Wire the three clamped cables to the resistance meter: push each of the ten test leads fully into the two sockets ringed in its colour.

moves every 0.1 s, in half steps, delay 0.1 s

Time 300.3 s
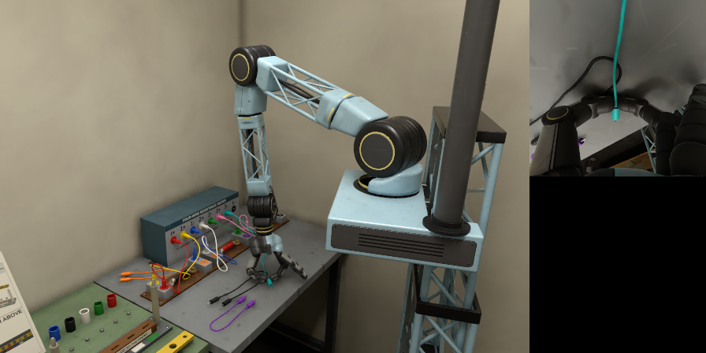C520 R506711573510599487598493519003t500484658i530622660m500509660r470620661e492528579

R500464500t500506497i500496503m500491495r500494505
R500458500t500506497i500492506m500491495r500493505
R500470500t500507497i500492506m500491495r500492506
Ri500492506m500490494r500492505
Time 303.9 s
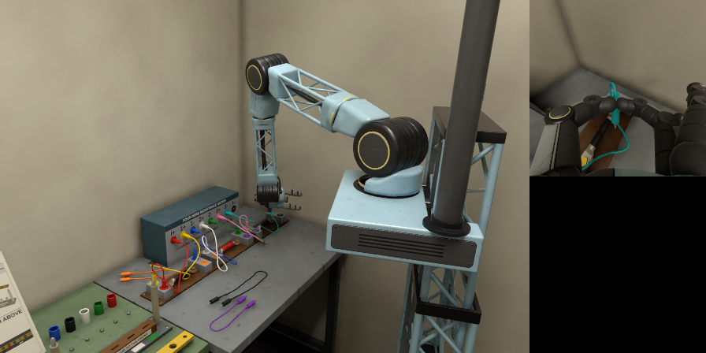C520 R511679686508542590599502490000t500486658i530616664m500507660r470613667e504536593

R504516582541498498500t500510494i500495503m500484490r500504497
R504526564527498500500
R504534543
R503524521t500511493i500498501m500482488r500502498
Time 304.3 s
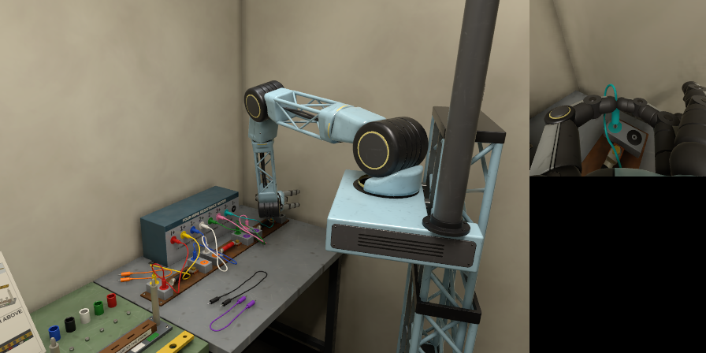C520 R512683702508520598600505491000t500486658i530610668m500507660r470614666e503558597

R501510507501500499500
Rt500512493i500498502m500481488r500501499
Ri500495503m500480487r500501499
Rt500511494i500492505m500483489r500499500
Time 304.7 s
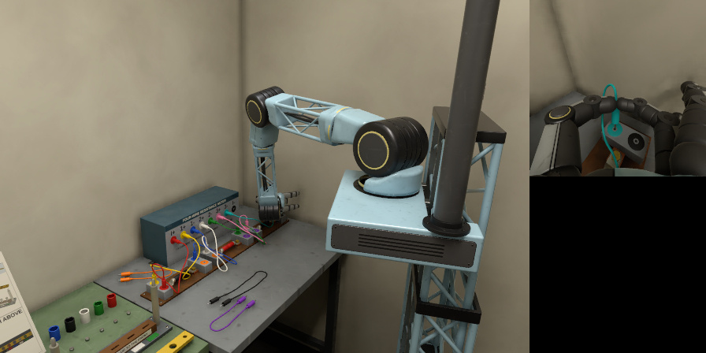C520 R512685704508519598600504491000t500487658i530609669m500507660r470611668e504563598

Ri500492505r500499501
Ri500492504
Rr500502499
hold
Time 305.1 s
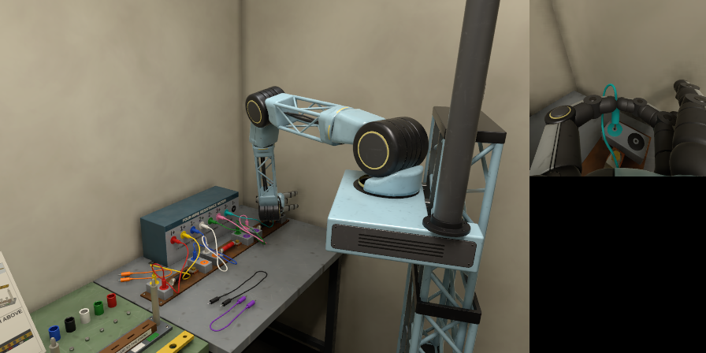C520 R512685704508519598600504491000t500487658i530600674m500507661r470607671e504563598

Ri500497501
R500500500501500501500
R501504501507500502500
R501510504513500502500
R501512504513500502500t500512493m500481488
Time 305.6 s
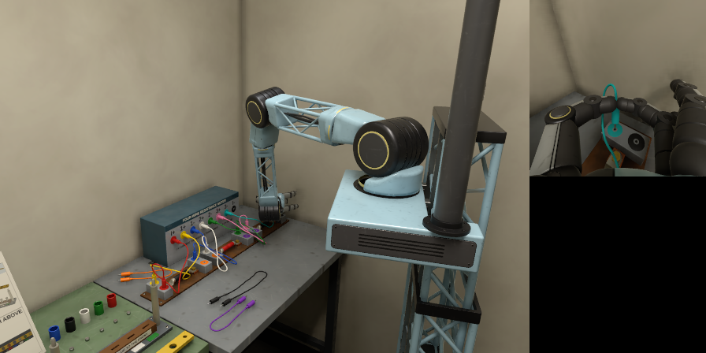C520 R512685704508517598600505491000t500487658i530595676m500507661r470608670e504564598

R501512504513500502500t500511494m500483489
R500510503510500502500
R500514500t500511493
R500510500
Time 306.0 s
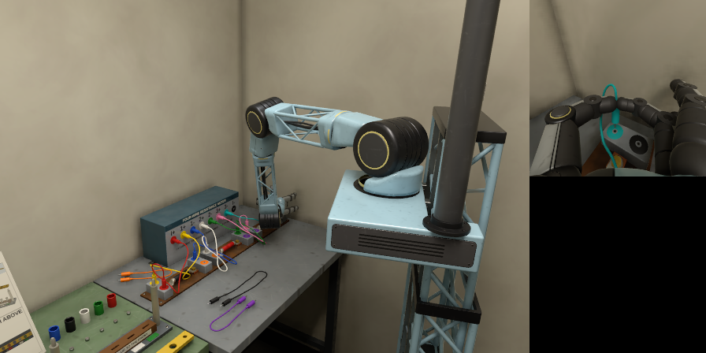C520 R513688705508509599599507492000t500487659i530595676m500507661r470608670e504573598

R501510499
R501510499
R499508499
R497504494
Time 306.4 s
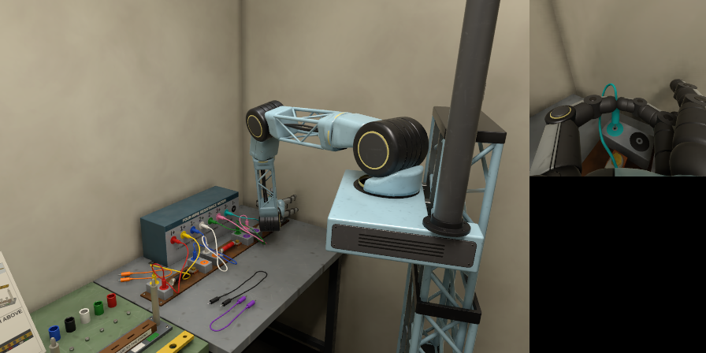C520 R513690705508509599599507492000t500487658i530595676m500507661r470608670e504575598

R496500487
R495502480
R495504477t500513492m500479486
R498504483t500515490m500476482
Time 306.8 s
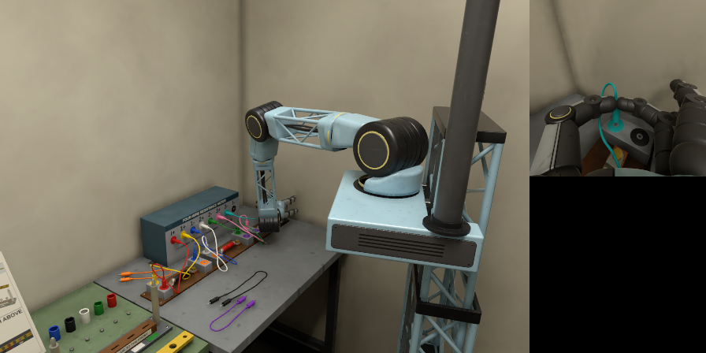C520 R512690703508508599599507492000t500487659i530595676m500507661r470608670e503575598

Rt500518488m500472479
R500500497t500520486m500470475
Rt500522484m500467472
Rt500523483m500466470
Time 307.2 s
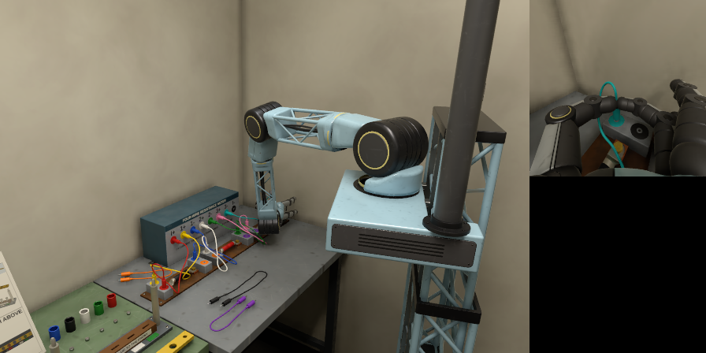C520 R512691701508508599599507492000t500487659i530595676m500508662r470608670e502575597

hold
Rm500465470
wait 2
R502506496
R500510494
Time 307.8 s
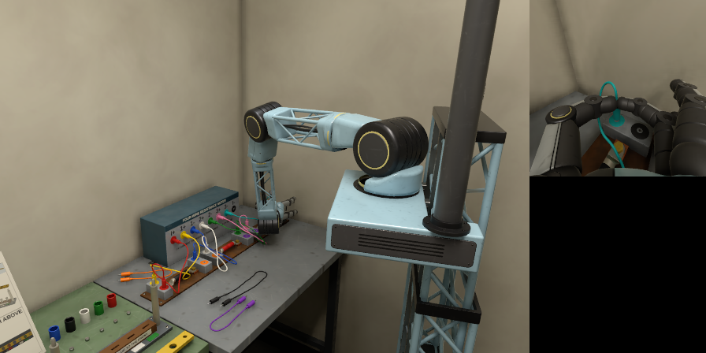C520 R511691701508508599599507492000t500487659i530595676m500508662r470608670e502575597

R500516494
R502518496
R502522496
R500524494
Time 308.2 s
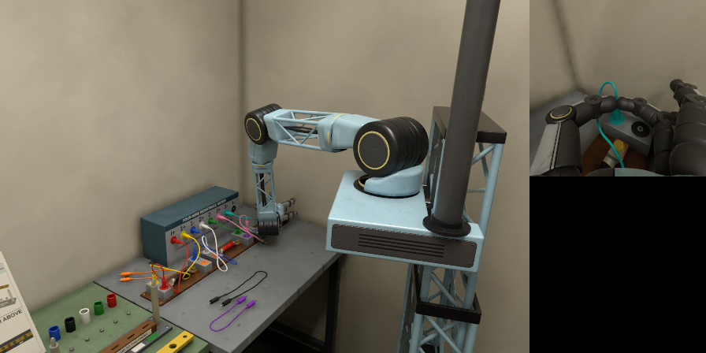C520 R512692701508508599599508492000t500487659i530595676m500508662r470608670e503577597

hold
hold
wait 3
R502508493
R502500493e493492495
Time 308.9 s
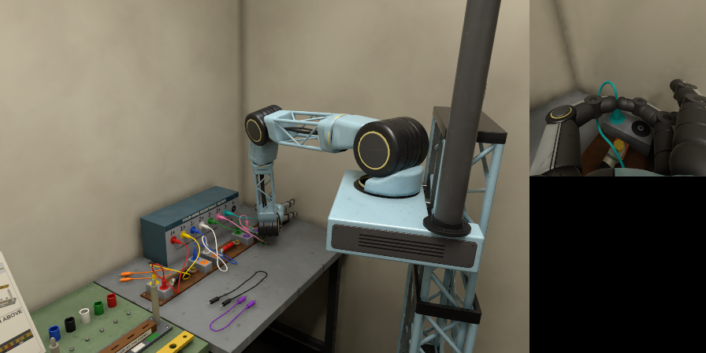C520 R511693702508507599599508492000t500487659i530595676m500508662r470608670e503578597

Rt500516488i500507497m500475479r500504497
Rt500502495i500517491m500495492r500507495
R500500494t500492499i500523487m500511497r500514489
Rt500490499i500516490m500513498r500512490
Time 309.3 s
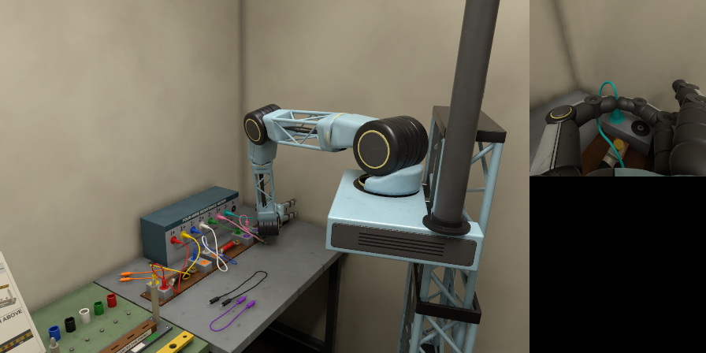C520 R511693701508508599599507492000t500487659i530602673m500508662r470611668e502578597

Rt500490500i500515489m500514500r500509492
Rt500495500m500507501r500505496
Rm500502500r500505496
Rm500499500r500505496
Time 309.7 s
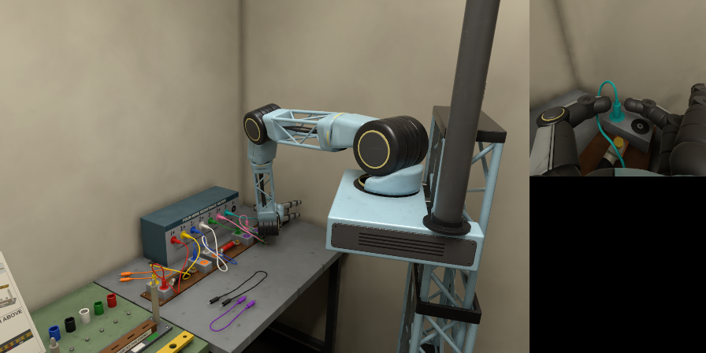C520 R511693701508509599599507492020t500478658i530622659m500521660r470620661e502577597

R503498500
hold
R500500500
hold
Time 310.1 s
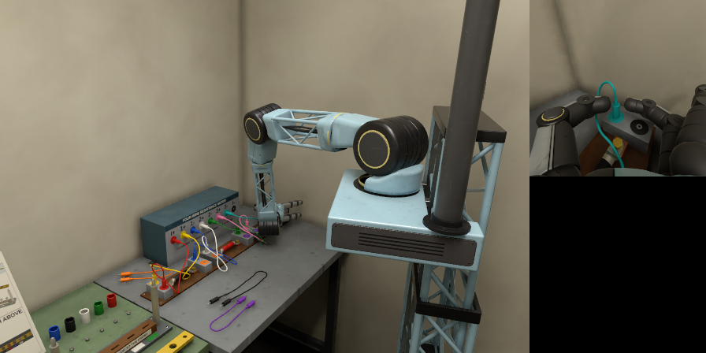C520 R512693701508509599599507492020t500477658i530624657m500520660r470624657e502577597

R497500494
R497494470
R496488439
R490470412499500496500
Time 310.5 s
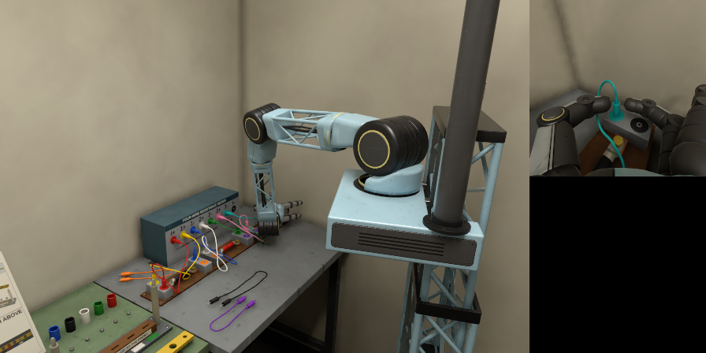C520 R511692698508509599599507492020t500477658i530624657m500520660r470625657e501576596

R485454397495502488500
R487442399489500467500
R488438406484496444500
R487438414479492430500
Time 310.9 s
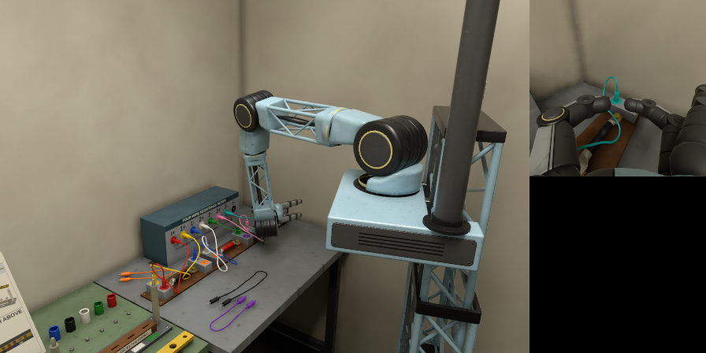C520 R509684678508513599600496492020t500477658i530624657m500520660r470625657e493563589

R487440420477490424500e439412415
R488444424476488422500
R487448426473484422500
R484452428469482421500
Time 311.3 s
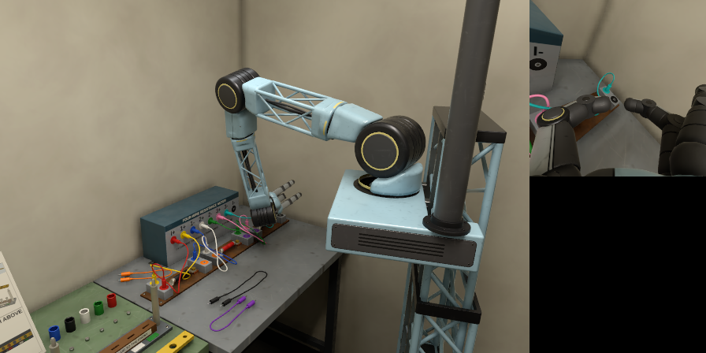C520 R507672661510524597584446505020t500477658i530624657m500520660r470625657e481545572

R484460428469478421500
R481468431468474423500
R479476432468472426500
R478482434467470428500
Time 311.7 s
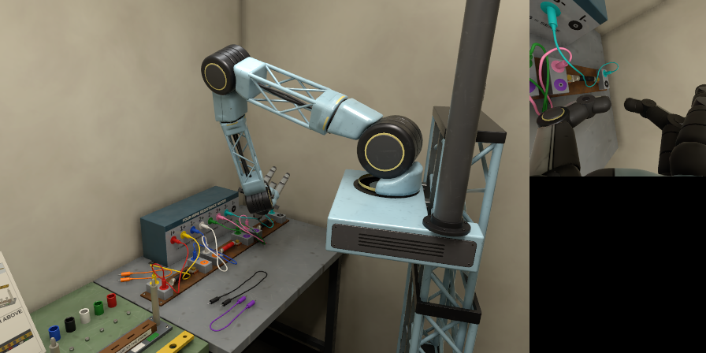C520 R504665647511537592545415528020t500477658i530624657m500520660r470625657e474528554

R478488434468466429500
R476492435467462430500
R475494436464458430500
R475496436464454433500
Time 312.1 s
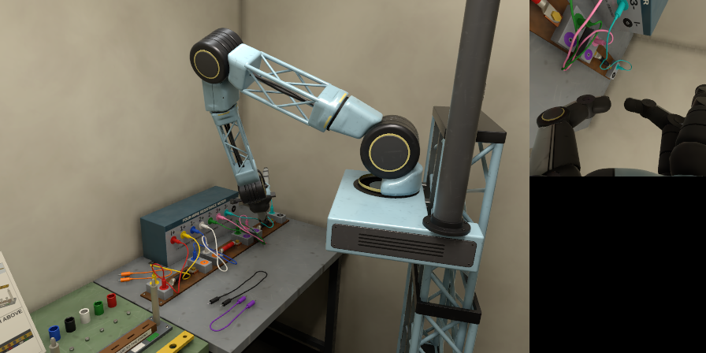C520 R498662631512553584481418554020t500477658i530624657m500520660r470625657e469519535

R473496438464450436500
R475498439462448437500
R475496439462446440500
R476496438462442446500
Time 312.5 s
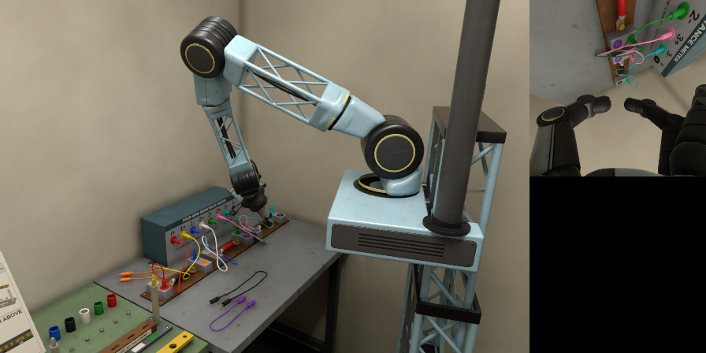C520 R493662618513568572429456554020t500477658i530624657m500520660r470625657e467514515

R478498439462438449500
R477500442461436451500
R476498441461434454500
R473498438462430458500
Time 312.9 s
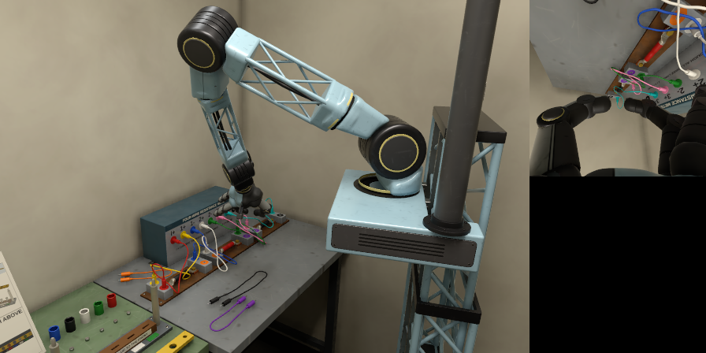C520 R489662606512580559403496526020t500477658i530624657m500520660r470625657e469508504

R475502439461428463500
R476506441461428468500
R473508441462426473500
R472512439462424475500
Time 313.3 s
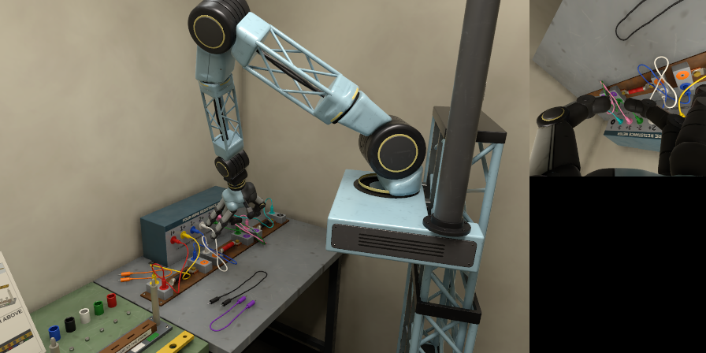C520 R483662590512591540410527465020t500477658i530624657m500520660r470625657e476497508

R471518438461424481500
R470526443463426485500
R473532449465428491500
R474536451466432495500e540504610
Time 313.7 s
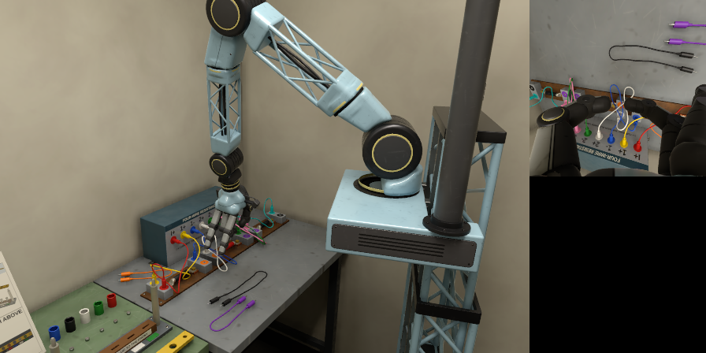C520 R478665578510597524443525422020t500477658i530624657m500520660r470625657e484491524

R474538453467434500500
R474542453469434501500
R473548452467434505500
R470554449467432508500
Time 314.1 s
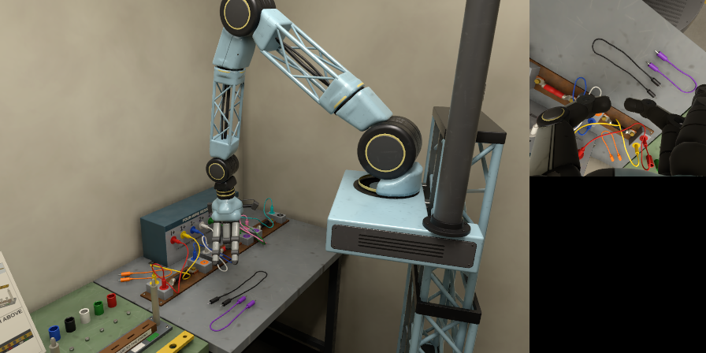C520 R473673567508600505498505400020t500477658i530624657m500520660r470625657e490493544

R469558445471430513500
R466562439477430516500
R468564437479436516500
R469564445484446515500
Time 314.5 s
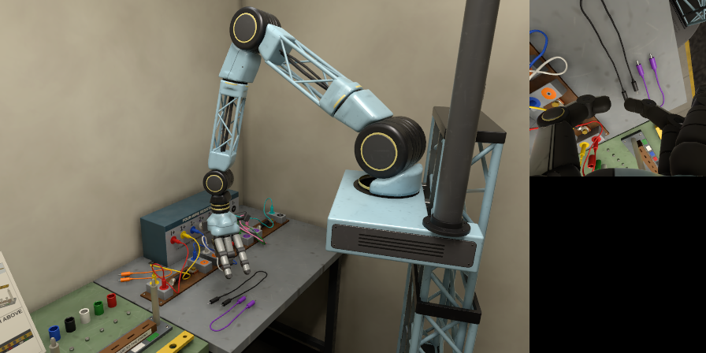C520 R467685555504599488548488413020t500477658i530624657m500520660r470625657e494506565

R481558464489466512500
R490550480494482508500
R496530493497494506500
hold
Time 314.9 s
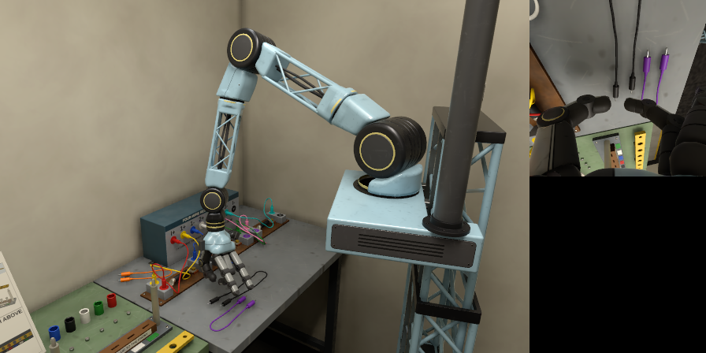C520 R463698546502598481571486432020t500477658i530624657m500520660r470625657e491520573

hold
R501500499500500500500
hold
hold
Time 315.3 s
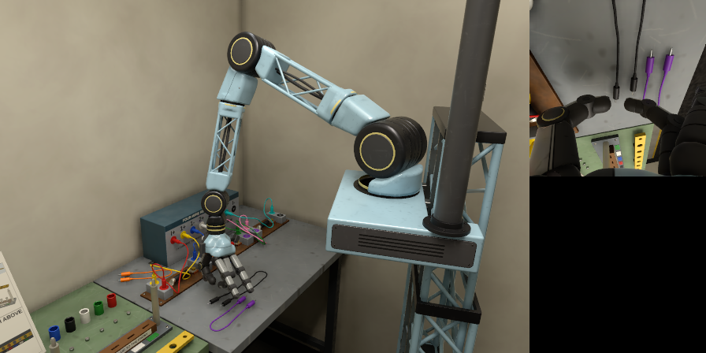C520 R463699546501598481572486432020t500477658i530624657m500520660r470625657e491521574

hold
R507518502503502503500
R513538502505502506500
R513548499507502507500
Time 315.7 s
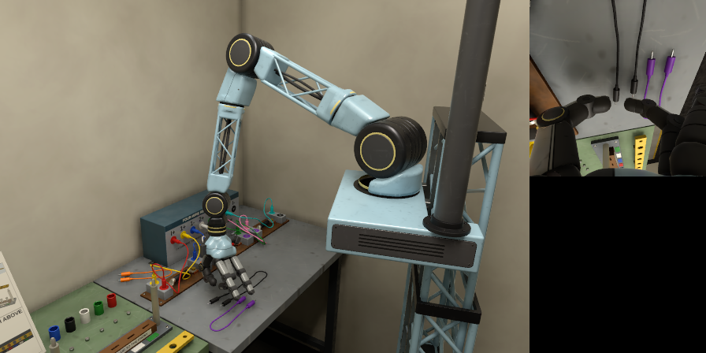C520 R464702547499598482572488431020t500477658i530624657m500520660r470625657e490522573

R508544500507500507500
R506538500504500504500
R501528501
R500516500
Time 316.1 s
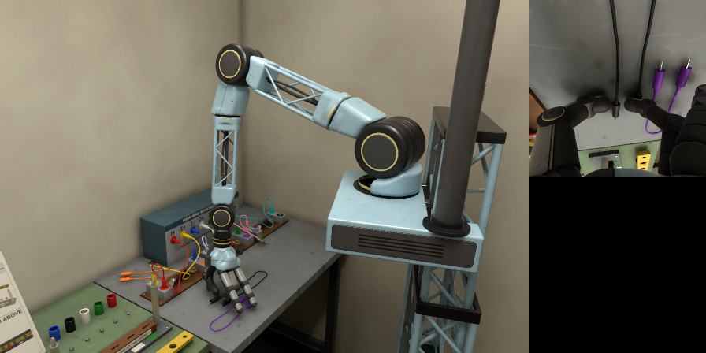C520 R465711547495599485572493431019t500477658i530624657m500519659r470625657e483528569

Rt500502500m500500502
Rt500505500m500498502
hold
Rt500505500m500498502
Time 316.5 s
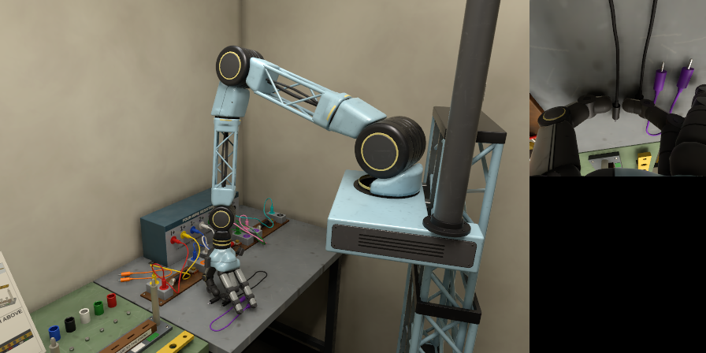C520 R465711547496599485572492431015t500479658i530624657m500517658r470625657e483530569

Rt500504500m500498503
Rt500504500
R501506499t500504500m500499503
Rt500504500m500498502
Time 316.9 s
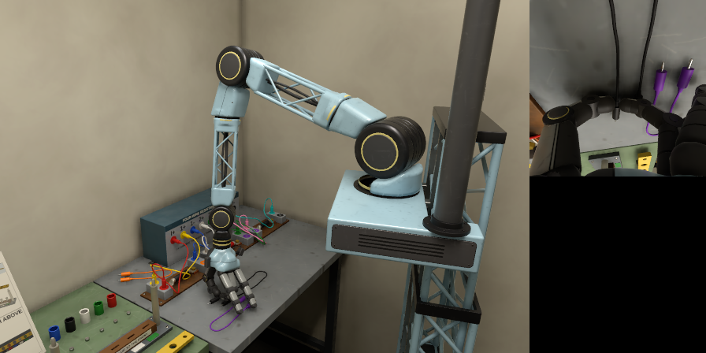C520 R465711547496599484572492431004t500484658i530624657m500512658r470625657e483530569

Rt500504500m500498502
Rt500504500m500498502
R500506500t500503497i500499501m500497499r500499501
R500498500t500511492i500496504m500484491r500495504
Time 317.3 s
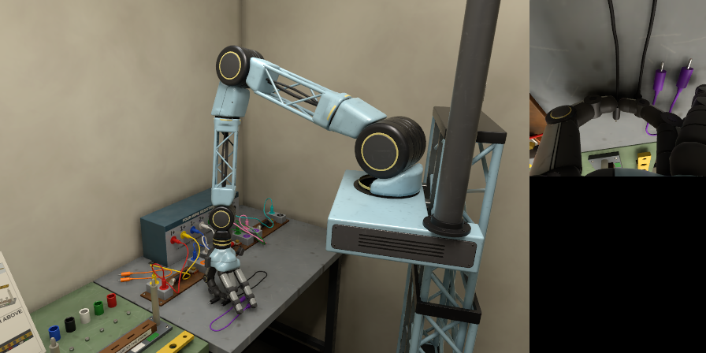C520 R465711547496599484572492431000t500487659i530624657m500510659r470625657e483529569

R500486500t500518486i500493506m500474481r500493506
R500468500t500519486i500492507m500473480r500493506
R499456499t500518488i500489508m500478487r500492506
R500468500t500513492i500491507m500483491r500492506
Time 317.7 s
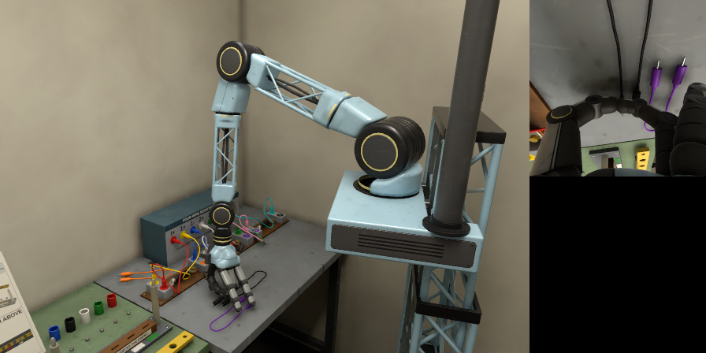C520 R465707547495599485572493431000t500489657i530616664m500506656r470618663e484526568

Rt500515490m500480488r500492506
R500500500t500517488i500493504m500477485r500492505
Rt500519486i500497502m500474482r500492505
Rt500520486i500497501m500473481r500493504
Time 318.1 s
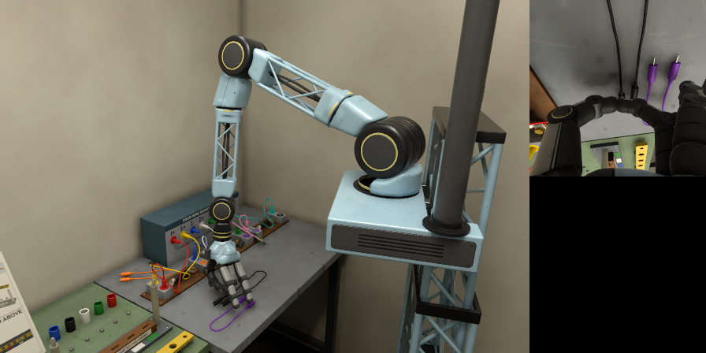C520 R465704547495599485572493431000t500489657i530606671m500506656r470608670e486522568

Rt500518486i500494503m500475482r500492505
Rt500516488m500478485r500493504
R497494500t500509492i500502499m500487491r500501499
R497488500t500495498i500516490m500503499r500513492
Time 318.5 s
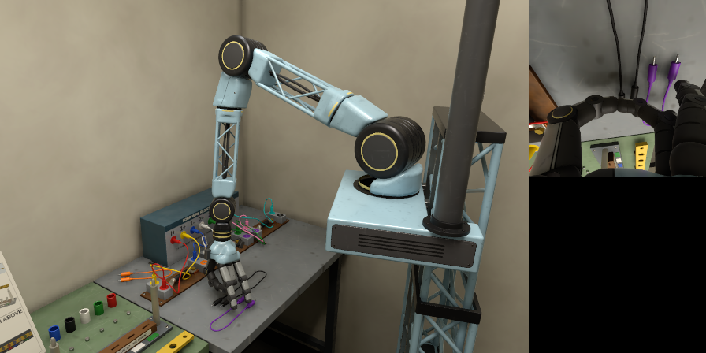C520 R465704547495599485572493431000t500490657i530601674m500506657r470601674e486522568

R496486498t500486501m500516503r500523484
R496488498t500485501i500513490m500518504r500520486
R496488498t500489501i500507494m500514504
R496488498t500495501i500505496m500505502r500506495
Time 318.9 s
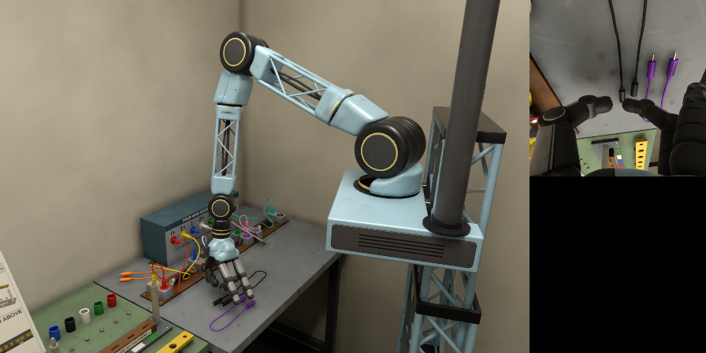C520 R464701546495599485572493431014t500480657i530617664m500517658r470619662e487520568

R497490500t500499500
Rt500501500m500499500
R500500500i500505496
Ri500504496m500499500
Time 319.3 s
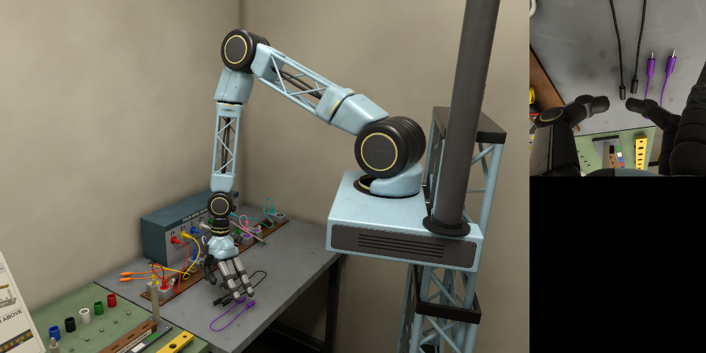C520 R464700546495599485572493431023t500476658i530621660m500522660r470625657e488519568

Rt500501500m500499500
Rt500501500i500504496m500499500
Ri500503497
Rt500502500m500499500
R500502497t500499500m500501500
R492508483500496500500i500503497
R485518465500492500500
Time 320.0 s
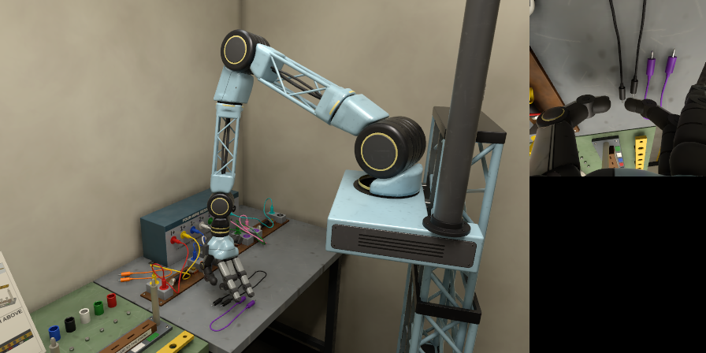C520 R463700546495599485572493431021t500477658i530620661m500521660r470625657e487519567

R481524455500488500500m500501500
R484526455500486500500i500503497
R486530464500488500500
R487534471i500503497
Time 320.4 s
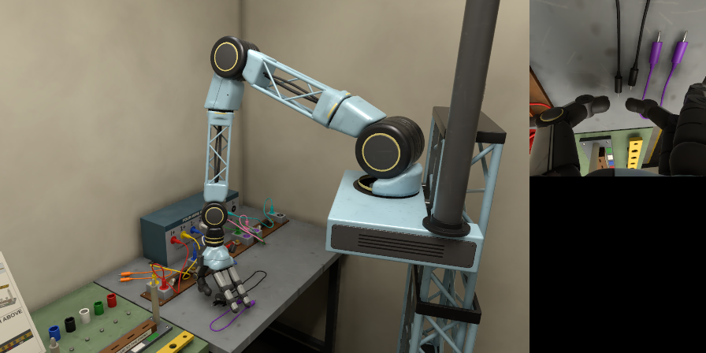C520 R460705537497599485578493438023t500476658i530619662m500522660r470625657e481523561

R492536483500498500500i500507494
R500530494i500507494
R511516512
R517504522
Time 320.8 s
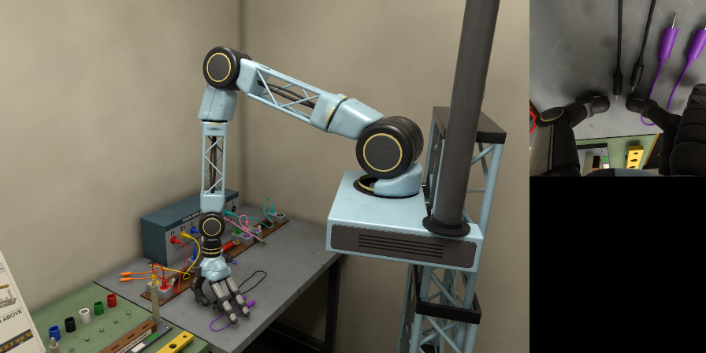C520 R459712534497599485579493439023t500476657i530623659m500522660r470625657e475530558

R521502527t500499501
R520502528
R518502526
R519502524t500499502
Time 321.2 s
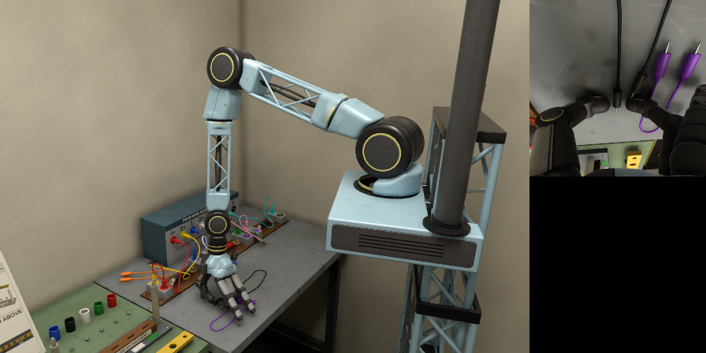C520 R463712539497599485579493439023t500476657i530625657m500522660r470625657e478530561

R517500519t500498502
R516500518
R513502518
R512502516
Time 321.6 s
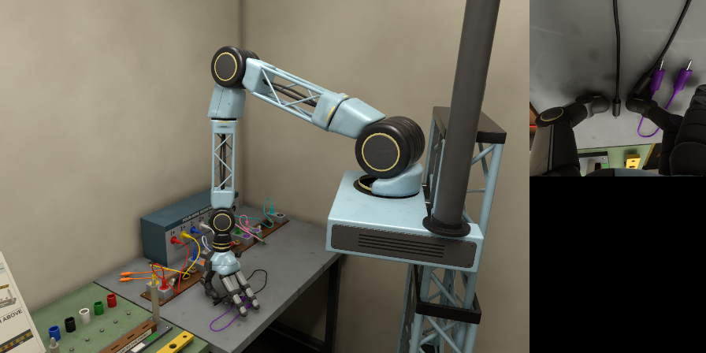C520 R465712543497599485579493439023t500476658i530625657m500522660r470625657e480530565

R511502512
R509502510
Rt500498502
hold
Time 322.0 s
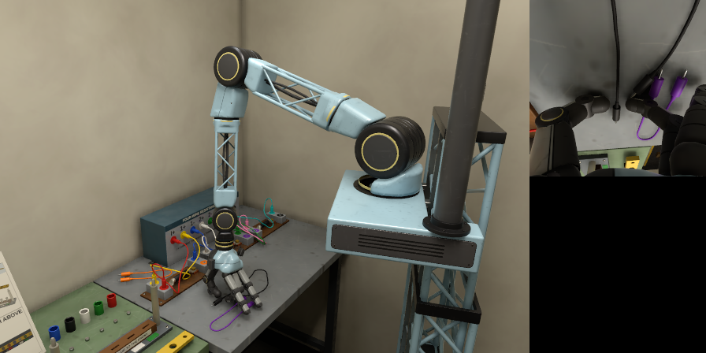C520 R467712546497599485579493439023t500476658i530625657m500522660r470625657e482530568

Rt500500501m500498500
Rt500504500m500495500
Rt500505500
Rm500495500
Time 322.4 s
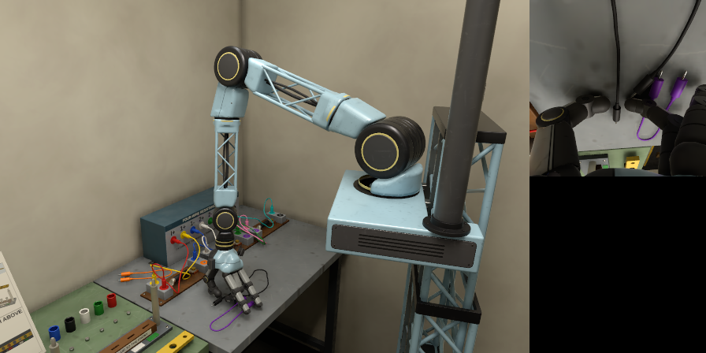C520 R467712546497599485579493439019t500477658i530625657m500520660r470625657e482530568

R503502500t500503500m500495500
Rt500503500m500495500
Rm500495500
Rt500503501m500495500
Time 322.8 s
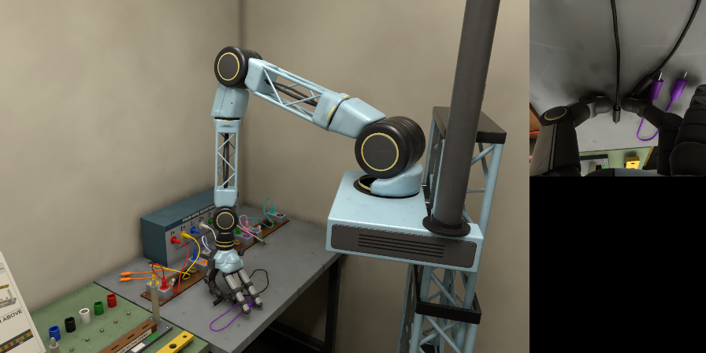C520 R468712546497599485579493439010t500481657i530625657m500514660r470625657e482530568

Rt500504501m500495500
Rm500495500
Rt500504500m500496500
Rt500504500
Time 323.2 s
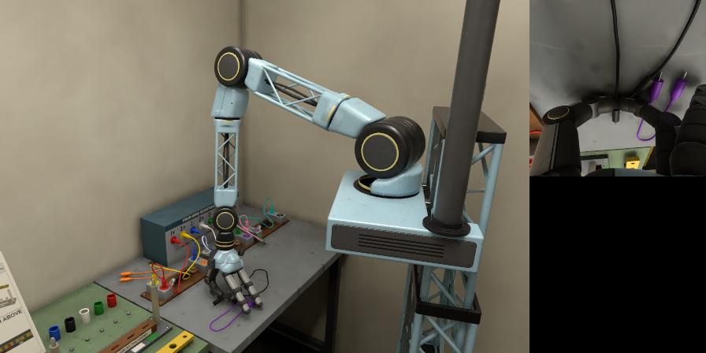C520 R468712546497599485579493439002t500484658i530625657m500509660r470625657e482530568

Rt500503499m500495497r500499501
Ri500498502m500494497r500498502
R501500499i500497502r500497502
R501490499i500497503r500497502
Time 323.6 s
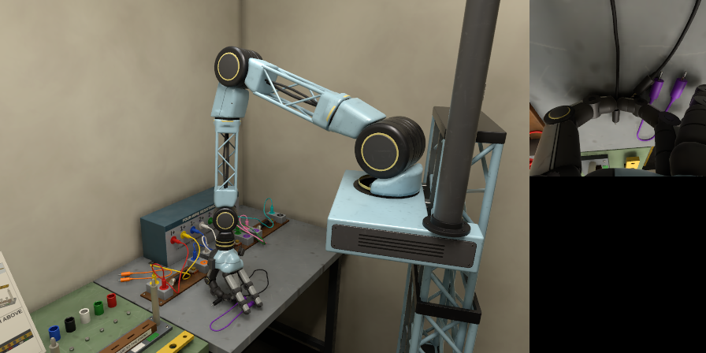C520 R468712546497599485579493439000t500486658i530624658m500508660r470624658e482530568

R500478500
R500464500i500496503m500494497r500496503
R500458500t500503498i500497502r500495504
R500470500i500497502
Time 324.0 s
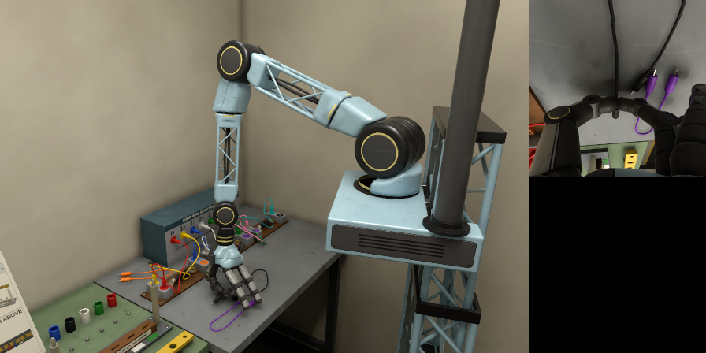C520 R468708546497599485579493439000t500486658i530621660m500507660r470620660e484526568

Ri500497502r500497503
Ri500497503r500498502
hold
hold
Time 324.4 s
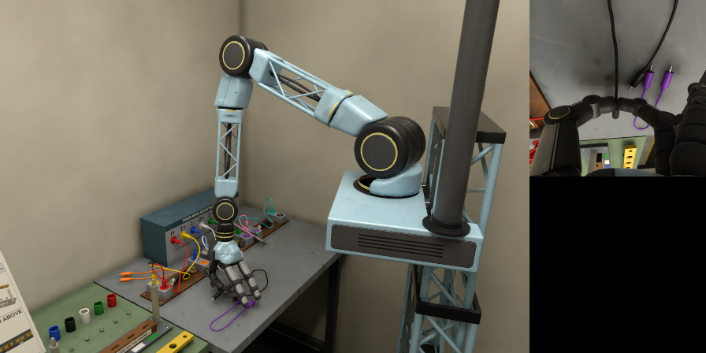C520 R468704546497599485579493439000t500486658i530617663m500507660r470616664e486522569

R500472506499500499500i500502498
R500444518497504497500e543454521
R506428543495512491500e567444539
R511428563494520484500e585454558
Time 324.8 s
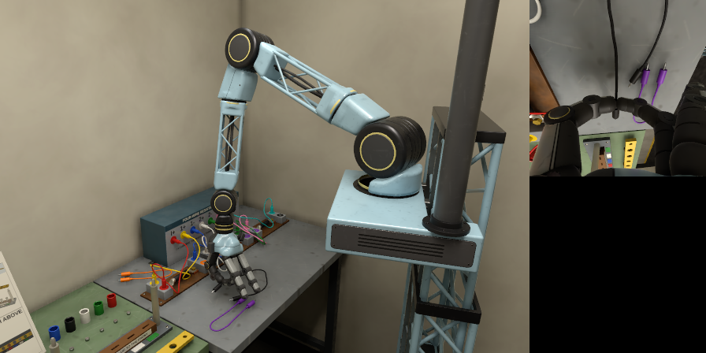C520 R468698548498599484578492438000t500486658i530615665m500507660r470615665e490518571

R511426581494528481500i500505496e595458563
R512424591494534481500r500500499e589460551
R515428594495540483500r500501499e580462538
R516438599498544486500i500504496e568470527
